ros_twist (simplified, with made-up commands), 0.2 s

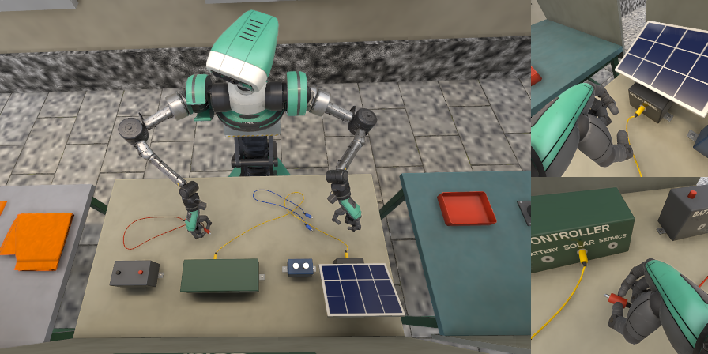R 549 -194 56, 16 48 -86, 79 -58 -18, 3, tips 18 33 107, 18 58 108, 7 45 63, -10 43 56, -22 42 51. L 568 372 161, 41 -23 -88, -50 -87 0, 16, tips 17 -25 106, 17 -69 108, 6 -44 74, -10 -41 66, -22 -39 60. Base. Camera 860 96 1211, -44 -2 -90, 1 100 -3

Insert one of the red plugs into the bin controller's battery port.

right_twist: {linear: {x: 0.024, y: 0.163, z: 0.001}, angular: {x: 0.21, y: 0.20, z: -0.99}}
right_gripper: {position: 0.000}
right_thumb: {thumb_x: 0.000, thumb_y: 0.000, thumb_z: 0.000}
right_index: {index_x: 0.000, index_y: 0.000, index_z: 0.000}
right_middle: {middle_x: 0.000, middle_y: 0.000, middle_z: 0.000}
right_ring: {ring_x: 0.000, ring_y: 0.000, ring_z: 0.000}
right_little: {little_x: 0.000, little_y: 0.000, little_z: 0.000}
left_twist: {linear: {x: 0.000, y: 0.000, z: 0.000}, angular: {x: 0.00, y: 0.00, z: 0.00}}
left_gripper: {position: 0.016}
left_thumb: {thumb_x: 0.000, thumb_y: 0.000, thumb_z: 0.000}
left_index: {index_x: 0.000, index_y: 0.000, index_z: 0.000}
left_middle: {middle_x: 0.000, middle_y: 0.000, middle_z: 0.000}
left_ring: {ring_x: 0.000, ring_y: 0.000, ring_z: 0.000}
left_little: {little_x: 0.000, little_y: 0.000, little_z: 0.000}
cmd_vel: {linear: {x: 0.000, y: 0.000}, angular: {z: 0.00}}
